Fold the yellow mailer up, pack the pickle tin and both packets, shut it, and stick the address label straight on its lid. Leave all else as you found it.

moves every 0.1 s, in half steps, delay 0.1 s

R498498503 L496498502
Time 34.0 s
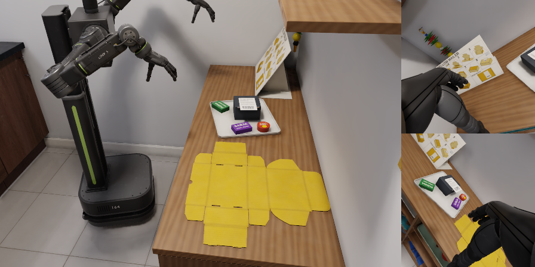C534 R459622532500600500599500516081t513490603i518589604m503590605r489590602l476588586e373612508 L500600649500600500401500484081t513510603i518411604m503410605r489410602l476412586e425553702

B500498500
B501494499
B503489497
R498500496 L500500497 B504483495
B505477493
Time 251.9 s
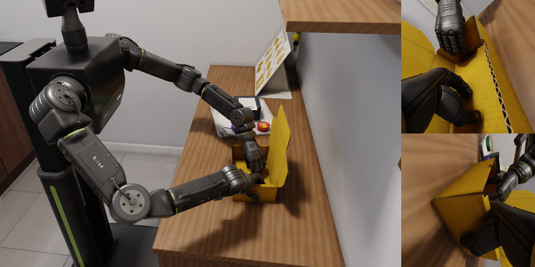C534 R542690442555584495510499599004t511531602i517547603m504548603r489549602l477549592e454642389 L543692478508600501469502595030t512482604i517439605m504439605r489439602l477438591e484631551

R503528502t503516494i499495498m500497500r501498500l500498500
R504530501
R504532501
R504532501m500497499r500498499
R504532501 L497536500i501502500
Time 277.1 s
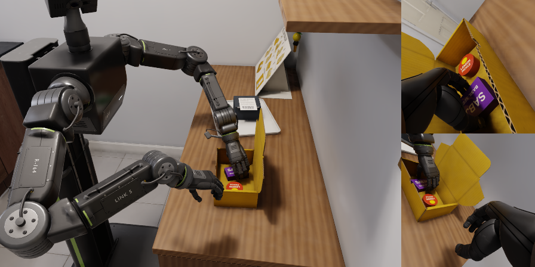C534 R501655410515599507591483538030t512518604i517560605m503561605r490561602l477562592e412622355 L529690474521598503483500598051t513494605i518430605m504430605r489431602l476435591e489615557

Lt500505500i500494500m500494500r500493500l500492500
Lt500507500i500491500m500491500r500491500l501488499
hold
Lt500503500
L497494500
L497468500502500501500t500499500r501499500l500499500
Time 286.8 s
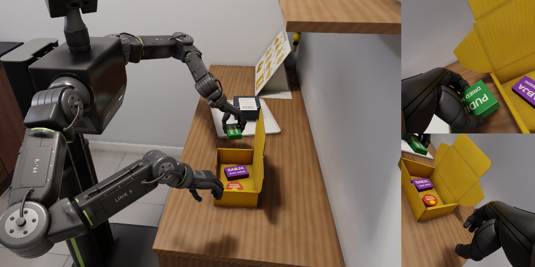C534 R501655410515599507591483538030t512518604i517560605m503561605r490561602l477562592e412622355 L528666500501598480400500494046t512491604i517432605m504432605r490433602l477434591e479609578

L495506372498522499500e559518407
L494506384498520499500e549514414
L495504405498516499500e538512425
L495502428498512499500
L497500458t500476496i500511499m500506499r500503500
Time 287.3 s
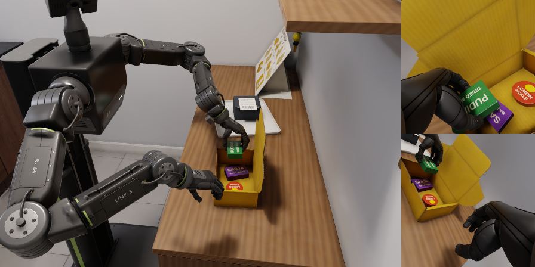C534 R501655410515599507591483538030t512518604i517560605m503561605r490561602l477562592e412622355 L527667477499598480400500507046t512491604i517432605m504432605r490433602l477434591e489612561

hold
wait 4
L498500503
hold
L498500506l499503501
hold
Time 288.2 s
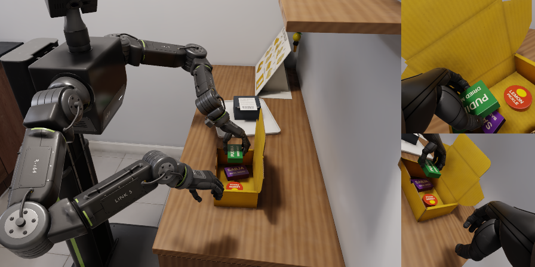C534 R501655410515599507591483538030t512518604i517560605m503561605r490561602l477562592e412622355 L527668474499598480400500508046t512491605i518432605m503432605r490432602l477434591e489613560

hold
L499498502t500475495l501501500
hold
hold
L497516500
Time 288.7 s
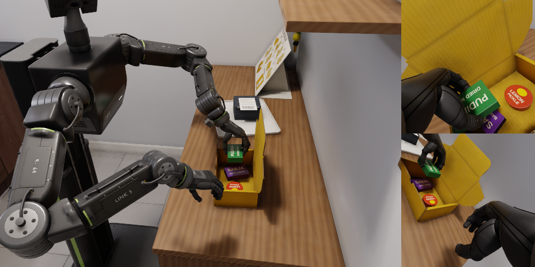C534 R501655410515599507591483538030t512518604i517560605m503561605r490561602l477562592e412622355 L527668475499598480400500508046t512491604i518432605m503432605r490432602l477433592e489613560

L498544499500502500500
L498570499
L500580500e493536487
L499572502
L498556503
